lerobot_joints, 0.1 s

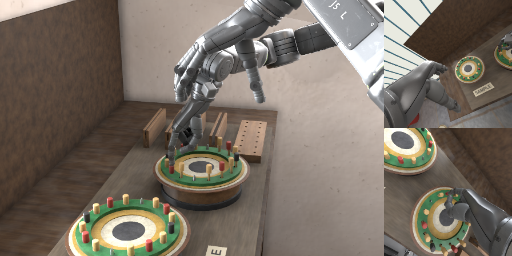R joints 68 13 -74 81 51 -87 56, 497 1 136, -33 -5 -94, 93 12 -34, 0, tips 33 78 94, 29 115 119, 5 40 64, -10 37 59, -22 37 55. L joints 71 70 -38 121 75 -95 40, 413 319 394, 0 0 -100, -100 5 0, 96, tips 15 12 123, 21 -106 124, 4 -106 125, -13 -107 122, -28 -104 102. Torso joints 333. Base. Camera 347 998 620, 15 -91 -39, -99 -16 0
{"right_j1.pos": 67.8, "right_j2.pos": 13.1, "right_j3.pos": -74.1, "right_j4.pos": 80.7, "right_j5.pos": 51.4, "right_j6.pos": -86.5, "right_j7.pos": 55.6, "right_grip.pos": 0, "right_thumb_x.pos": 33.1, "right_thumb_y.pos": 78.1, "right_thumb_z.pos": 94.2, "right_index_x.pos": 29.1, "right_index_y.pos": 115.0, "right_index_z.pos": 119.2, "right_middle_x.pos": 5.4, "right_middle_y.pos": 39.9, "right_middle_z.pos": 64.2, "right_ring_x.pos": -9.8, "right_ring_y.pos": 37.3, "right_ring_z.pos": 59.2, "right_little_x.pos": -22.1, "right_little_y.pos": 37.4, "right_little_z.pos": 54.7, "left_j1.pos": 70.8, "left_j2.pos": 69.7, "left_j3.pos": -37.5, "left_j4.pos": 121.3, "left_j5.pos": 75.3, "left_j6.pos": -95.1, "left_j7.pos": 40.2, "left_grip.pos": 100, "left_thumb_x.pos": 15.1, "left_thumb_y.pos": 12.0, "left_thumb_z.pos": 123.1, "left_index_x.pos": 21.1, "left_index_y.pos": -105.7, "left_index_z.pos": 124.2, "left_middle_x.pos": 4.0, "left_middle_y.pos": -106.2, "left_middle_z.pos": 125.3, "left_ring_x.pos": -12.5, "left_ring_y.pos": -106.9, "left_ring_z.pos": 121.5, "left_little_x.pos": -28.1, "left_little_y.pos": -104.4, "left_little_z.pos": 102.2, "t1.pos": 333.3, "forward.pos": 0.0, "left.pos": 0.0, "turn_left.pos": 0.0}

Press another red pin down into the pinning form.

{"right_j1.pos": 68.7, "right_j2.pos": 11.5, "right_j3.pos": -73.7, "right_j4.pos": 77.3, "right_j5.pos": 53.9, "right_j6.pos": -88.1, "right_j7.pos": 53.3, "right_grip.pos": 0, "right_thumb_x.pos": 33.1, "right_thumb_y.pos": 78.1, "right_thumb_z.pos": 94.2, "right_index_x.pos": 28.1, "right_index_y.pos": 103.0, "right_index_z.pos": 123.2, "right_middle_x.pos": 5.4, "right_middle_y.pos": 39.9, "right_middle_z.pos": 64.1, "right_ring_x.pos": -9.8, "right_ring_y.pos": 37.3, "right_ring_z.pos": 59.1, "right_little_x.pos": -21.7, "right_little_y.pos": 37.1, "right_little_z.pos": 55.1, "left_j1.pos": 70.9, "left_j2.pos": 69.6, "left_j3.pos": -37.5, "left_j4.pos": 121.3, "left_j5.pos": 75.4, "left_j6.pos": -95.2, "left_j7.pos": 40.1, "left_grip.pos": 100, "left_thumb_x.pos": 15.1, "left_thumb_y.pos": 12.0, "left_thumb_z.pos": 123.1, "left_index_x.pos": 21.1, "left_index_y.pos": -105.6, "left_index_z.pos": 124.2, "left_middle_x.pos": 4.0, "left_middle_y.pos": -106.2, "left_middle_z.pos": 125.3, "left_ring_x.pos": -12.5, "left_ring_y.pos": -106.9, "left_ring_z.pos": 121.5, "left_little_x.pos": -28.1, "left_little_y.pos": -104.4, "left_little_z.pos": 102.2, "t1.pos": 333.0, "forward.pos": 0.0, "left.pos": 0.0, "turn_left.pos": 0.0}
